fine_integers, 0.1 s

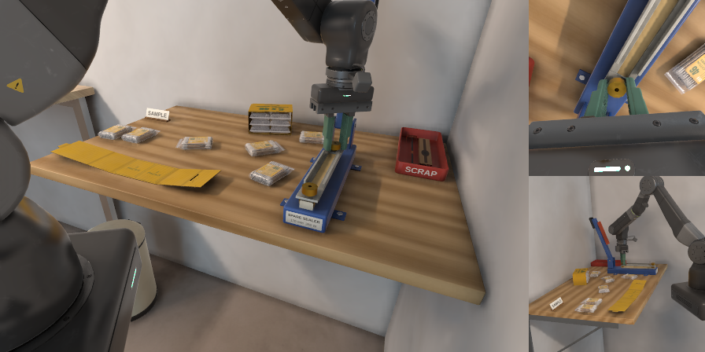R 555 270 68, 0 1 -100, -100 0 0, 24. Base. Camera 291 -281 309, 18 86 -47, 98 -20 1
55502,26969,6814,-22163,22184,23,2367,0,0,0

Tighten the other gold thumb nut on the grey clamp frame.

55506,27061,6813,-20879,23415,20,28,4,-5,0
